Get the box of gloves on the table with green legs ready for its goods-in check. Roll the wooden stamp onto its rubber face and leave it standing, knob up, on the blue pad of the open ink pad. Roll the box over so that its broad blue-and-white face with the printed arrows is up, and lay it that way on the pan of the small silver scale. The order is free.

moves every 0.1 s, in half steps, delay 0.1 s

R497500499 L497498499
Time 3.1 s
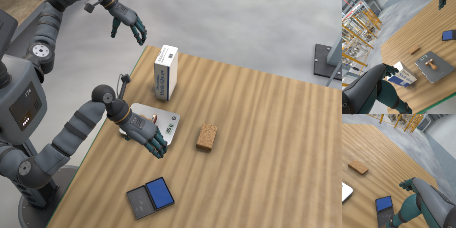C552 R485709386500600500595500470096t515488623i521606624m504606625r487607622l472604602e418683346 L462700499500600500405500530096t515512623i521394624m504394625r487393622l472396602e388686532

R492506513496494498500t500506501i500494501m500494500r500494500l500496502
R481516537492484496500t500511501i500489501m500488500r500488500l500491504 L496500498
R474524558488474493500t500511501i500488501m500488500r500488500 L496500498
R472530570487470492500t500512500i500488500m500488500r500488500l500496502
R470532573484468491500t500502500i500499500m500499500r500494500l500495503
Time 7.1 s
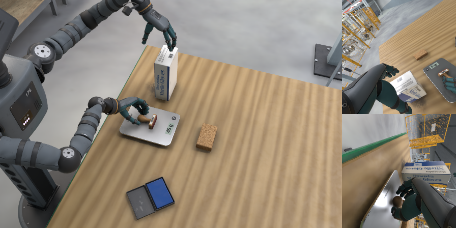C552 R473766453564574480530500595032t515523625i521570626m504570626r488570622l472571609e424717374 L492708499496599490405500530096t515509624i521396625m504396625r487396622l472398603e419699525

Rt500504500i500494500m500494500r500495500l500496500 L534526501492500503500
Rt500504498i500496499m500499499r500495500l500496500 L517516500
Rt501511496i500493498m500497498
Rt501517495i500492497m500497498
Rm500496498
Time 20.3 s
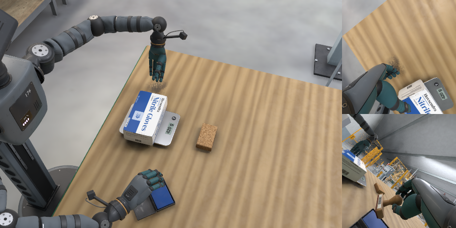C552 R491747373560564548536425555024t517529624i521568626m503568625r488563622l472565609e397707322 L491747493486560421489420441086t515504624i521403626m504403625r487403622l473402605e427703520

R504500499480480475500
R503502501480480475500e532498526
R503502501483480475500
R500502500483480475500t500510497i500491498m500498499
R497508499483480475500t500511497m500497499
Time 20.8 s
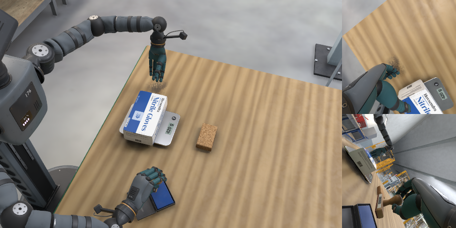C552 R494747373566557549505431573024t517529624i521568626m504568625r488563622l472565609e405707327 L491747493486560421489420441086t515504624i521403626m504403625r487403622l473402605e427703520

R499510498483480475500t500510497
R500514500487484480500i499492498
R498518501488490486500e526512531
R496510501493494493500
hold
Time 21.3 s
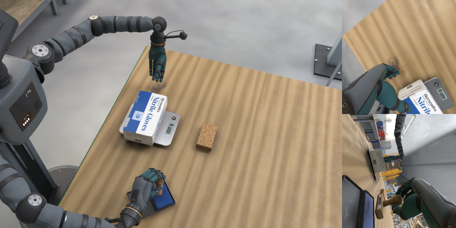C552 R494751373568552552480444581025t516528624i521568626m504568625r488563622l472565609e410710335 L491747493486560421489420441086t515504624i521403626m504403625r487403622l473402605e427702520

hold
R497512499495500496500
R497524499490498492500
R496524501491498494500
R496518501t500508498i500494499m500498500
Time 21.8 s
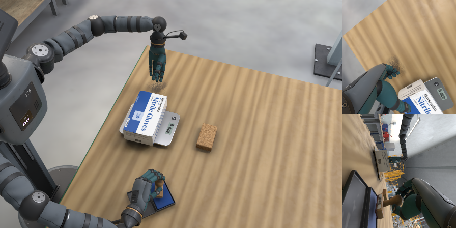C552 R494754373569552551477449583025t516528624i521568626m504568625r488563622l472565609e412712336 L491747493486560421489420441086t515504624i521403626m504403625r487403622l473402605e427702520

Rt500503500i500498500m500499500
R496504501t500499500i500501500m500501500r500501500l500501500
Rt500498500i500501500m500501500r500502500l500502500
Rt500498500i500502500m500502500r500503500l500503500
Rt500497500i500502500m500502500r500503500l500503500
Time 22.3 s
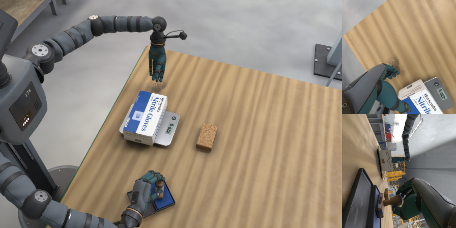C552 R494756373570551550476451584028t516527624i521569626m503569625r488563622l472566609e412713337 L491747493486560421489420441086t515504624i521403626m504403625r487403622l473402605e427702520

Rt500494500i500505500m500505500r500507500l500507500
Rt500489500i500509500m501511500r500513500l500514500
Rr500513500
Rt499494500m500504500
Rm500499500
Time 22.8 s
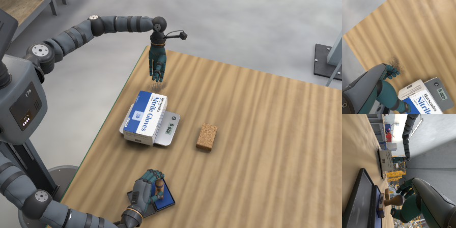C552 R494757373569552550476451584047t516517624i521578626m504580625r488577622l472580609e412713337 L491747493486560421489420441086t515504624i521403626m504403625r487403622l473402605e427702520

hold
R494494499t500498500i500502499m500501500r500502500l500502500
R488482493t500493500i500507499m500507500r500507500l500508500
R481468486t500492500i500508500m500508500r500507500l501505500
R474454479l501502500
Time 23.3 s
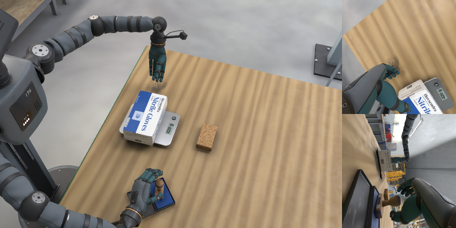C552 R493754372569552550476451584058t515510624i521584625m504584625r488584622l472588609e411712336 L491747493486560421489420441086t515504624i521403626m504403625r487403622l473402605e427702520

R469444473i500502500m500502500l500502500
R466438465l500502500
R466436460l500502500
R467442459
R471452461
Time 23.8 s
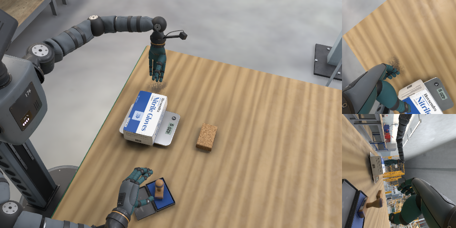C552 R485738363570552550476451584066t515506624i521587625m504587625r488587622l473589609e401700324 L491747493486560421489420441086t515504624i521403626m504403625r487403622l473402605e427702520

R483472475
R493492493
hold
hold
hold
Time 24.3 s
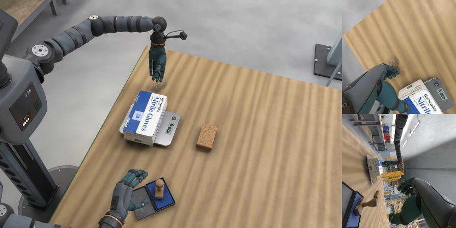C552 R483733359569552550476451584066t515506624i521587625m504587625r488587622l473588609e397696321 L491747493486560421489420441086t515504624i521403626m504403625r487403622l473402605e427702520

hold
hold
hold
hold
hold
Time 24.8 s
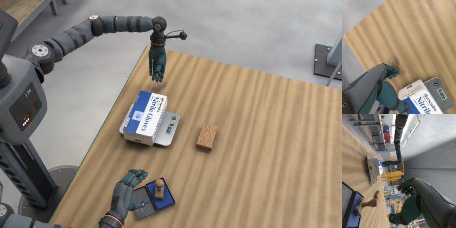C552 R483733359569552550476451584066t515506624i521587625m504587625r488587622l473588609e397696321 L491747493486560421489420441086t515504624i521403626m504403625r487403622l473402605e427702520

done
